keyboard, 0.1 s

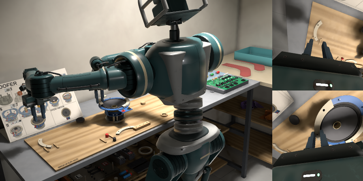R -230 645 1568, -1 100 2, 94 0 35, 17. L -486 621 1342, 0 100 1, 74 -1 67, 30. Base. Camera 776, -2 36 93, 100 6 0

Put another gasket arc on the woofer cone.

R> f4 x17
